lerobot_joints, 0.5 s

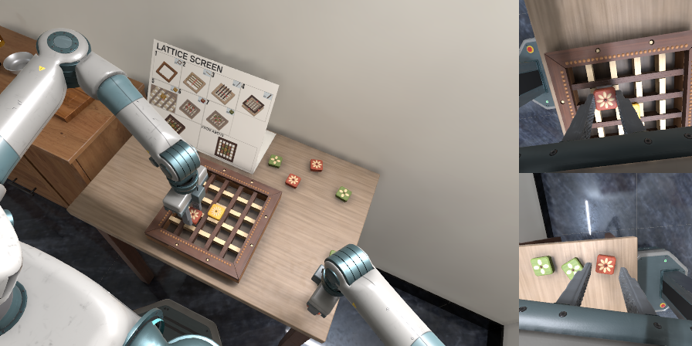R joints 72 84 -87 139 -103 82 -20, 359 -403 59, 0 0 -100, -97 24 0, 53. L joints 95 14 -108 123 -95 74 18, 422 -1 66, 0 0 -100, 100 -1 0, 39. Torso joints 702. Base. Camera 98 -303 940, 51 18 -84, 41 -91 5
{"right_j1.pos": 72.3, "right_j2.pos": 83.7, "right_j3.pos": -87.4, "right_j4.pos": 139.3, "right_j5.pos": -102.8, "right_j6.pos": 81.7, "right_j7.pos": -19.8, "right_grip.pos": 41, "left_j1.pos": 94.9, "left_j2.pos": 14.4, "left_j3.pos": -107.5, "left_j4.pos": 123.1, "left_j5.pos": -95.1, "left_j6.pos": 73.8, "left_j7.pos": 18.2, "left_grip.pos": 30, "t1.pos": 701.8, "forward.pos": 0.0, "left.pos": 0.0, "turn_left.pos": 0.0}

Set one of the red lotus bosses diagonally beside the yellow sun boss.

{"right_j1.pos": 71.9, "right_j2.pos": 83.6, "right_j3.pos": -87.8, "right_j4.pos": 139.2, "right_j5.pos": -103.4, "right_j6.pos": 81.3, "right_j7.pos": -19.7, "right_grip.pos": 41, "left_j1.pos": 94.2, "left_j2.pos": 14.3, "left_j3.pos": -108.5, "left_j4.pos": 123.0, "left_j5.pos": -96.3, "left_j6.pos": 73.2, "left_j7.pos": 18.5, "left_grip.pos": 0, "t1.pos": 702.7, "forward.pos": 0.0, "left.pos": 0.0, "turn_left.pos": 0.0}
